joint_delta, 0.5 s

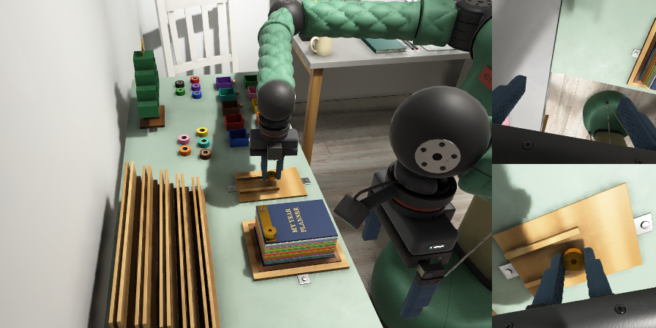R joints 88 28 -90 102 -92 89 -4, 752 6 31, 0 0 -100, -98 21 0, 24. L joints 112 65 -96 99 -79 102 -150, 745 478 256, -1 0 -100, -8 -100 0, 110. Torso joints 526. Camera 1006 752 684, -19 -76 -62, -97 24 1

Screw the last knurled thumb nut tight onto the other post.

R551484541480557556453492 L500500500499500500500500
